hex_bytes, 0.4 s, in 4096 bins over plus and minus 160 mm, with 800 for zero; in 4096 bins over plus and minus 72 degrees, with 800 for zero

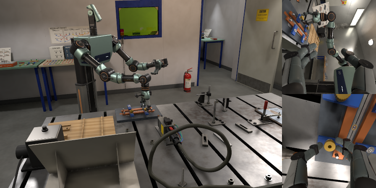R 14 638 1430, 0 100 0, -43 0 90, 32, tips 0 -25 145, 12 24 147, -12 24 147. L 86 413 1784, -52 4 -86, -8 -100 0, 64, tips 0 41 146, 12 -40 147, -12 -40 147. Base. Camera 707, -1 34 94, 100 4 0

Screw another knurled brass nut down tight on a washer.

7F57FA7F87FD8015ACBDC8008008008008008008008008008008008008008008007E5800800800800800800800800800800800800
